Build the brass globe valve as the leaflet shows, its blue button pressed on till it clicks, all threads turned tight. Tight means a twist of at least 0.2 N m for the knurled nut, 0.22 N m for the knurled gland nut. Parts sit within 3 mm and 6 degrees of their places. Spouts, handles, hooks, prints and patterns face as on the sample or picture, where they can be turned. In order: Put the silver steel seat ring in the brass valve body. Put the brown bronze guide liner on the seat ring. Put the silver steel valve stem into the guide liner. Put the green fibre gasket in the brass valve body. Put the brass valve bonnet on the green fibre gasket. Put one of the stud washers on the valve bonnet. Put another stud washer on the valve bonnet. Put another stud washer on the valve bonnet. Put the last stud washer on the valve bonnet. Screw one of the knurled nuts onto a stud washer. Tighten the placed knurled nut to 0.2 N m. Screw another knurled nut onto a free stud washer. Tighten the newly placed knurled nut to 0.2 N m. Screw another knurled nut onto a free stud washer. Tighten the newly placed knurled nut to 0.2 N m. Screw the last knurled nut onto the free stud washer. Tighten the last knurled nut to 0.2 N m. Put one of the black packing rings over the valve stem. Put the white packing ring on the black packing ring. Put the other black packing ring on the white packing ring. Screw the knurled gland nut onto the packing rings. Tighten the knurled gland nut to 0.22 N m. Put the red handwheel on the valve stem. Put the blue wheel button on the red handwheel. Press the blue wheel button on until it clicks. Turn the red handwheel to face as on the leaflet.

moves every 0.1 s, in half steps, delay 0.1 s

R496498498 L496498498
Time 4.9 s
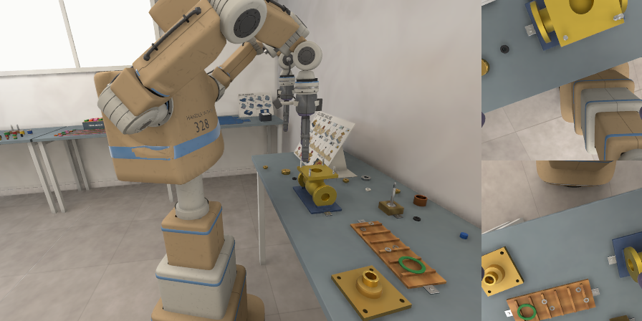C520 R543549417500600500521500598126t500426646i500574647e499470384 L544548494500600500479500402126t500575646i500426647e521466543

R496492498e508506501 L496492498e510506499
R496478500e514504498 L496478498e520506502
R496462500e519496496 L498462500e526500503
R498452498e516484500 L498450500e526492501
R496450498e510470503 L496448500e516478498
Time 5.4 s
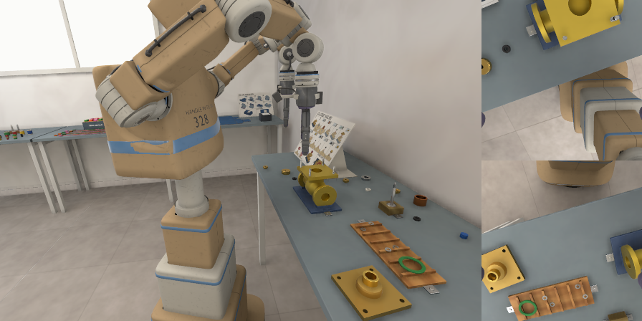C520 R543545417500600500521500598126t500426646i500574647e501469383 L544544494500600500479500402126t500575646i500426647e524466544

R494456497e504464504 L496456498e509466495
R494468499e504468502 L496468498e507468495
L496484498
hold
R498498498
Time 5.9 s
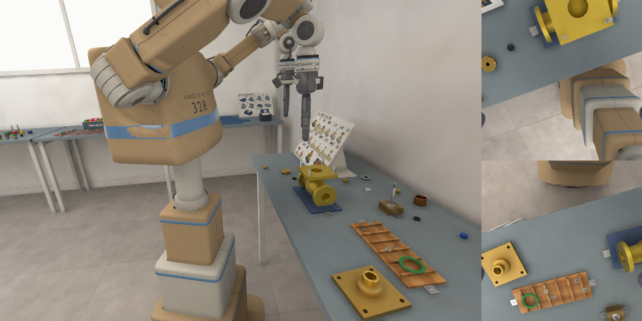C520 R543536417500600500521500598126t500426646i500574647e502462383 L544535494500600500479500402126t500575646i500426647e527459544

hold
hold
hold
B501500504
B503500512
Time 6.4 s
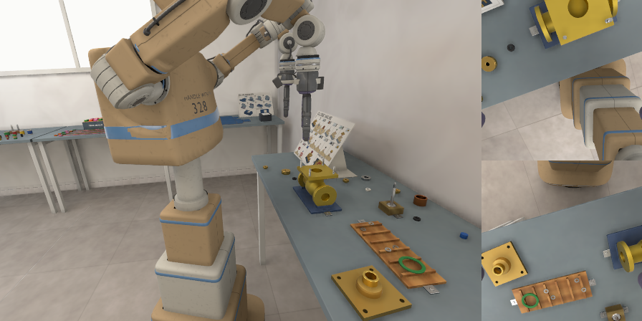C520 R543536417500600500521500598126t500426646i500574647e502462383 L544535494500600500479500402126t500575646i500426647e527459544

R496498498 B505501520
B507501527
B509501535
B511501542
B513502549
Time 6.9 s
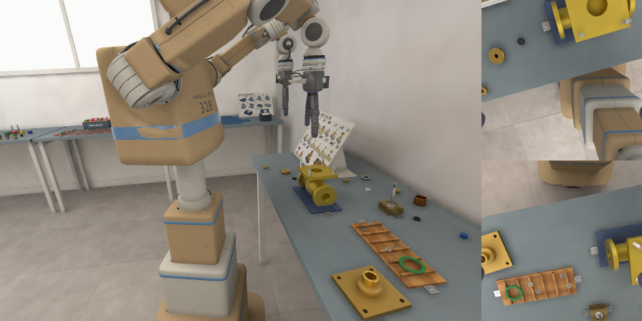C520 R550536426500600500511500599126t500426646i500574647e511462387 L544535503500600500489500401126t500575646i500426647e522459550

B515502556
B516502561
B517503565
B518503570
B520503575
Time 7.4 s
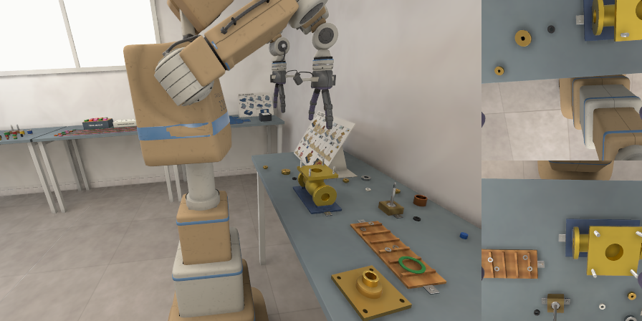C520 R562536446500600500492500600126t500426646i500574647e532462402 L541535520500600500508500400126t500575646i500426647e509459563

B521503578
B521503580
B521504584
B522504585
B522504584
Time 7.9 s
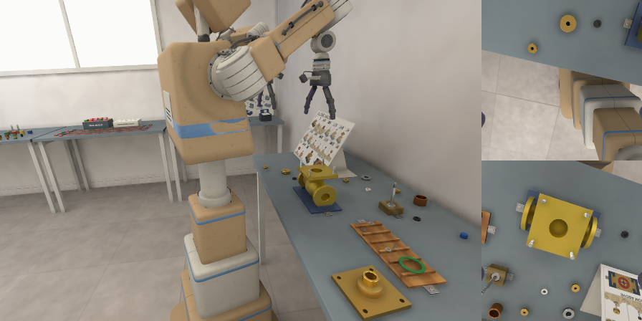C520 R571536484500600500460500592126t500426646i500574647e556462429 L528534547500600500540500408126t500575646i500426647e487459576

B522504584
B522504585
B521503582
B521503580
B520503578
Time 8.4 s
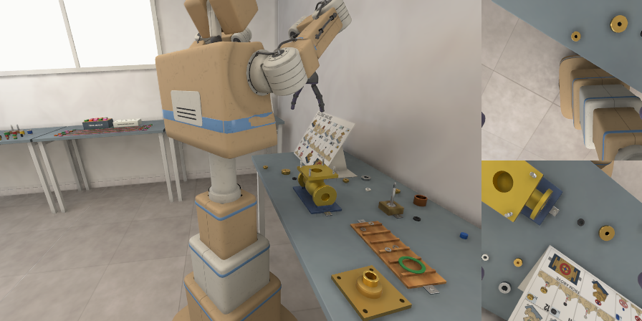C520 R570536517500600499436500577126t500426646i500574647e571462463 L510535566500600500564500423126t500575646i500426647e460459583

B519503574
B518503568
B517503564
B515502557
B514502553
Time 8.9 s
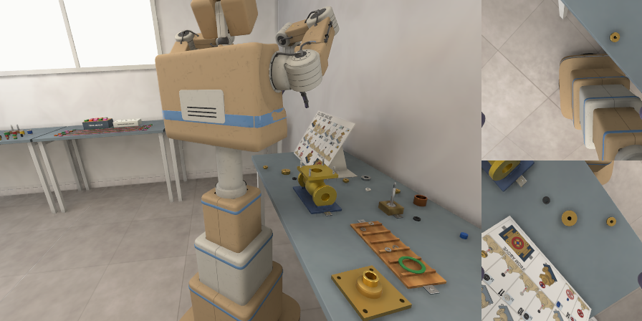C520 R559536549500600499417500556126t500426646i500574647e575462495 L488535579500600500583500444126t500575646i500426647e437459582

B512501547
B510501538
B508501530
B506501523
B504501516
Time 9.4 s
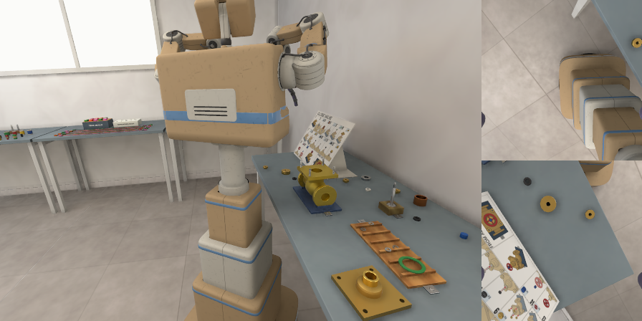C520 R550536563500600500410500544126t500426646i500574647e574462515 L476535583500600500590500456126t500575646i500426647e423459578

B502500508
hold
hold
hold
hold
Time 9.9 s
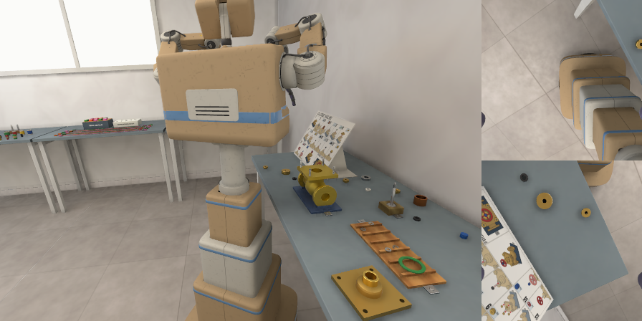C520 R548536566500600500409500541126t500426646i500574647e573462518 L473534583500600500591500459126t500575646i500426647e421459577

R514504485500496500500t500502500i500498500 Lt500498500i500502500
R529510473500492500500t500512500i500488500e538492482 Lt500488500i500512500
R549520455500486500500e556480464 Lt500488500i500512500
R563528439500482500500t500510499i500490499e568478453 Lt500490500i500511500
R570532429500480500500t500507499i500490499e576492450 Lt500493500i500511500
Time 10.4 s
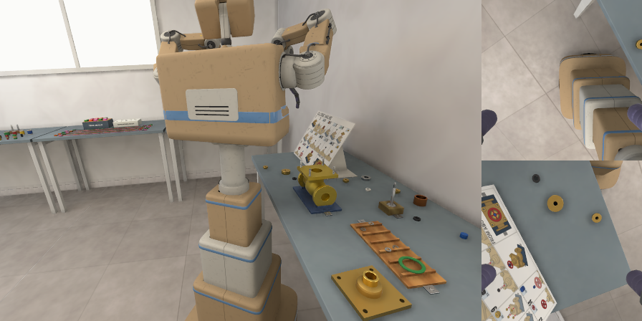C520 R555540560501600500406501534109t500437646i500562647e580460514 L473535584500600500591500459109t500563646i500438647e421459577

R572532430500480502500t500506500i500489500e578506450 Lt500494500i500511500
R574534430500480502500t500505500i500488500 Lt500495500i500511500
R576534432500478500500t500506500i500487500 Lt500494500i500511500
R574532432498478498500t500507500i500488500 Lt500493500i500511500
R576534428498478498500t500508500i500488500 Lt500492500i500511500
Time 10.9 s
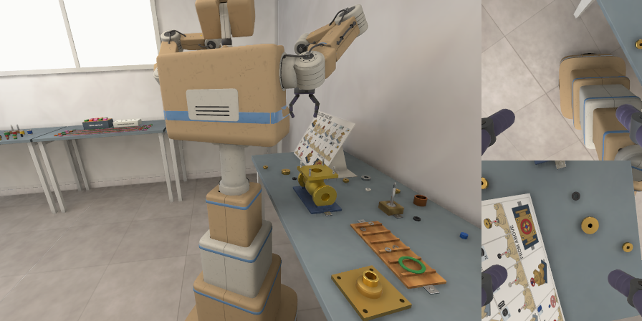C520 R573548544500600501401499517085t500446646i500547647e602461499 L473534583500600500591500459086t500555646i500452647e421459577

R576534428500478500500t500508500i500495500e556522434 Lt500492500i500511500
R572534432500480500500t500508500i500495500e552526433 Lt500492500i500505500
R572534432498480500500t500508500i500496500e550538433 Lt500492500i500505500
R574534432498478498500t500509500 Lt500493500
R576538436500478498500t500503500i500494499 Lt500499499i500505499
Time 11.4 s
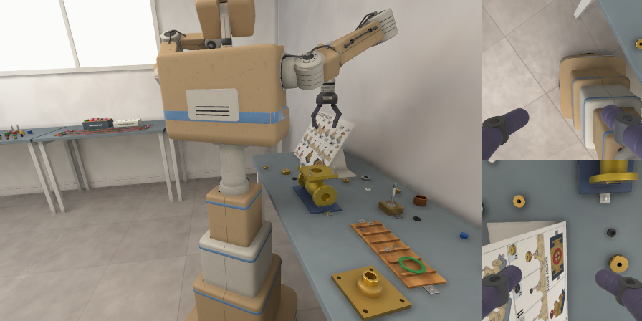C520 R593558525499600500400499497062t500458646i500536647e617468481 L474534583500600500591500459061t500542647i500464647e421459577

R575542444500480498500t500511498i500481496 Lt500490498i500518496
R578550450498478498500t500503500i500495500 Lt500495500i500501500
R577554460498478498500i500505501 Lt500499500i500497500
R576560472500478498500 Lt500500501i500492502
R576566482500478498500e511552487
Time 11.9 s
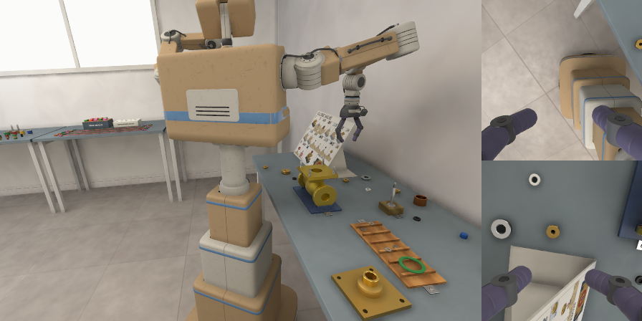C520 R616573511499600500403499476047t500466646i500530646e626481463 L474534583500600500591500459048t500535646i500470646e421460577

R573572496500478498500e509556505
R570576508502478498500e506556519 Li500499500
R564576521502478498500e502550538
R559576531502478498500e498546556
R550572538502480498500
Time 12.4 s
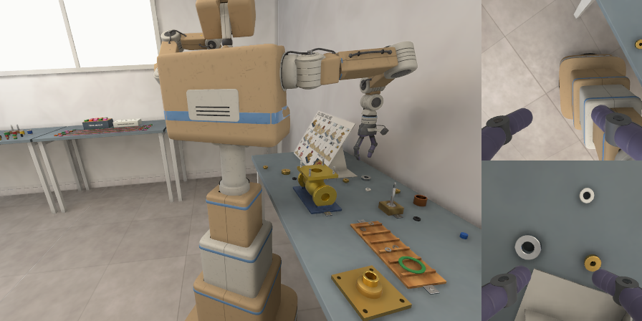C520 R634591511499600499409499459051t500466646i500534646e628495465 L474534583500600500591500459049t500533646i500467647e421460577

R542566539502482496500
R528550533502486496500
R515530524502490498500
R505512513
hold
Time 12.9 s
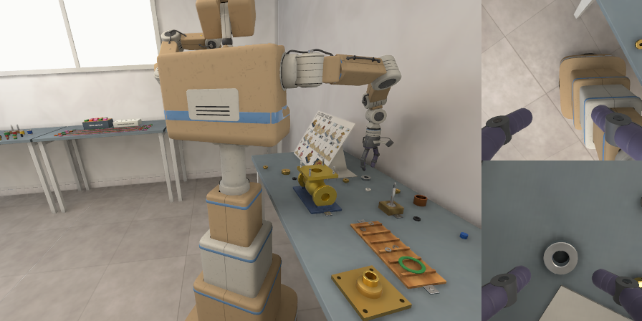C520 R645608519500600499416499445051t500466646i500534646e625504479 L474534583500600500591500459050t500533646i500467647e421459577

hold
hold
hold
R496496502 L496498498
R494494501 L494496497
R494492499
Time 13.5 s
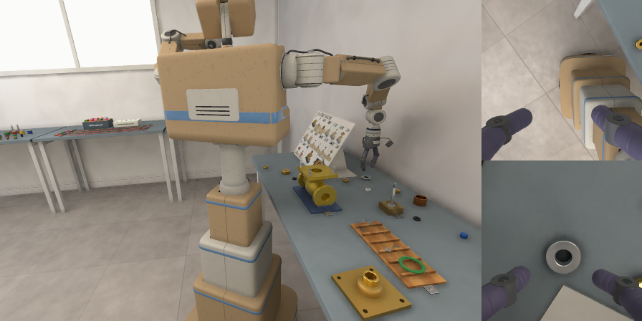C520 R645608519500600500416500445051t500466646i500534646e625504480 L474534583500600500591500459050t500533646i500467647e421459577

L494498497
hold
hold
R496514498
R494534497
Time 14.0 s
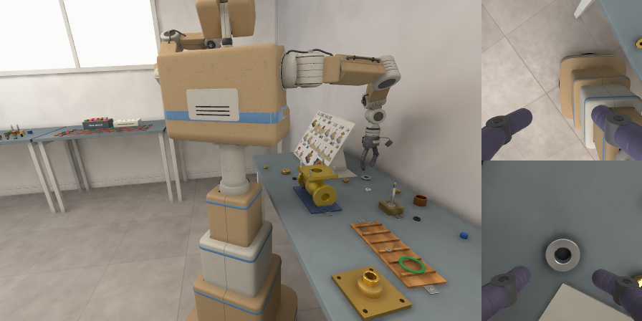C520 R645607519500600500416500445051t500466646i500534646e625504479 L473534583500600500591500459050t500533646i500467647e420459577

R494546497
R494548499502500500500
R496538500
R496522498
R496508498
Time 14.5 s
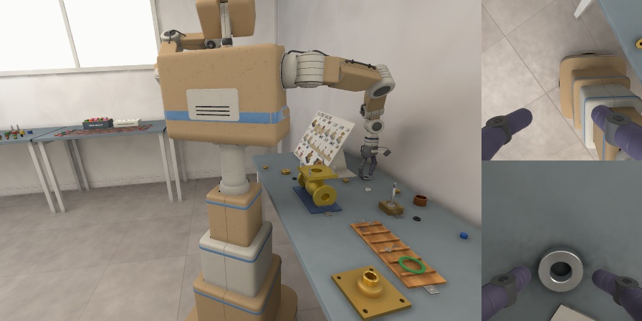C520 R644619519499600500416499445051t500466646i500534646e623512483 L473534583500600500591500459050t500533646i500467647e420459577

hold
hold
Rt500506500i500494500
Rt500512500i500488500
Rt500512500i500488500
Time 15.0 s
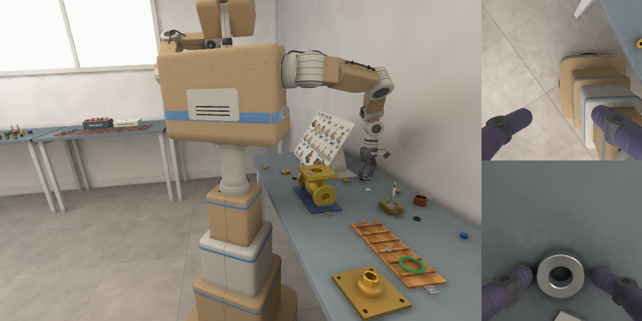C520 R644620519500600500416500445049t500467646i500533646e622513483 L473534583500600500591500459050t500533646i500467647e420459577

Rt500503499i500495499
Rt500511496i500482494
Rt500521491i500468486
Rt500525489i500463482
Rt500527489i500462482
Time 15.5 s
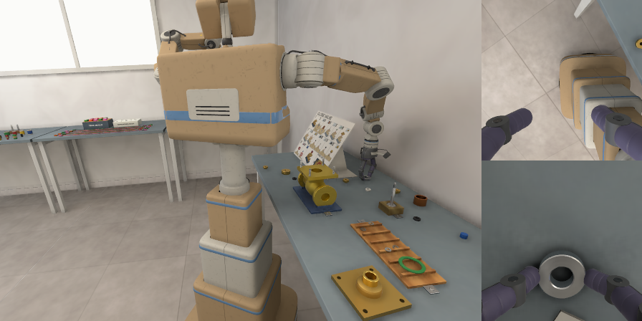C520 R644620519500600500416500446035t500474645i500525646e622513483 L473534583500600500591500459050t500533646i500467647e420459577

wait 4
R498494498
hold
hold
hold
R494480495
R491460491
R476444479
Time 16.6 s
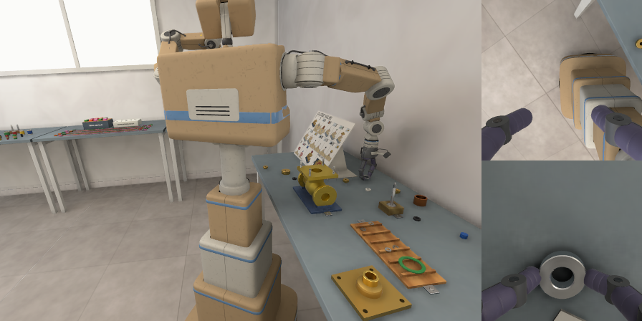C520 R644619519500600500416500445034t500475645i500526646e623512482 L473534583500600500591500459050t500533646i500467647e420459577

R458434465500498500500
R443432451500496500500
R434434446500496500500
R427438452498496500500
R422438461498496502500
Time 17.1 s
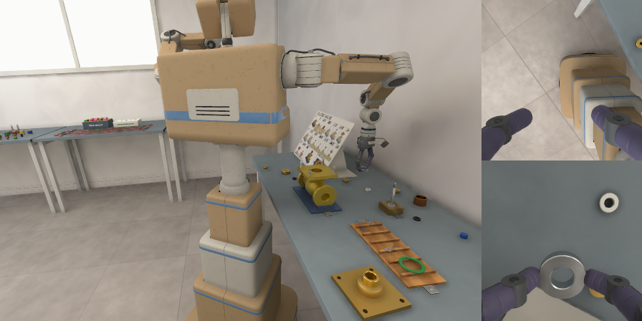C520 R635605511500600501417501444034t500475645i500526646e628501465 L473534583500600500591500459050t500533646i500467647e420459577

R416438479498496502500
R414440496498496502500
R410444516
R410452532498496502500
R409454544e493472580
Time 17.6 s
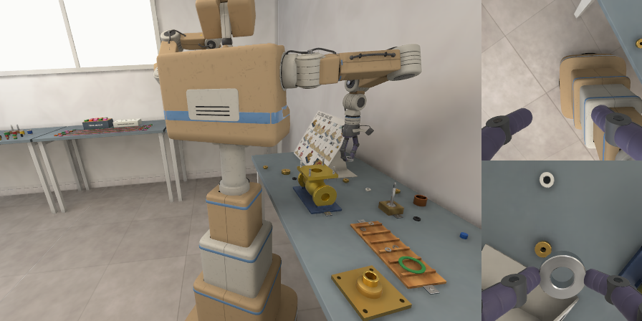C520 R612588506501600501419501441034t500475645i500526646e628496460 L473534583500600500591500459050t500533646i500467647e420459577

R410456548500496502500e482458591
R412458549e471452595
R414458545500496502500e466458589
R419460543e461458582
R427464540500496502500e453456575
